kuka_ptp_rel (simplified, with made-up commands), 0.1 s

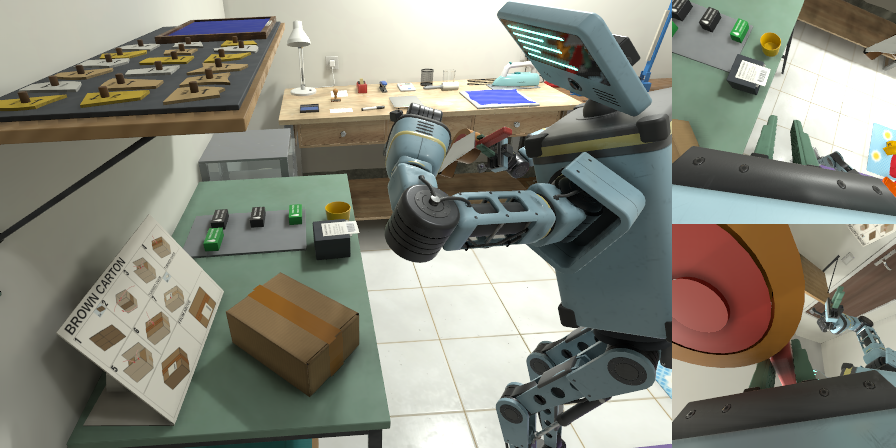R joints 98 67 -110 116 54 62 -38, 435 -178 302, 27 79 56, -40 62 -67, 22. L joints 138 70 -93 130 -85 69 27, 445 237 338, 47 -33 -82, -58 -81 0, 20. Torso joints 446. Base. Camera -141 1072 802, 60 -61 -51, -73 -69 -4

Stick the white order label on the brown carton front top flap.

R: PTP_REL {A1 -9.27, A2 0.24, A3 10.81, A4 0.89, A5 -3.76, A6 -3.23, A7 3.15}
R: GRIP(0.2)
L: PTP_REL {A1 -8.30, A2 -0.82, A3 10.84, A4 0.49, A5 -1.18, A6 3.80, A7 0.45}
SET_torso({t1 -7.6})
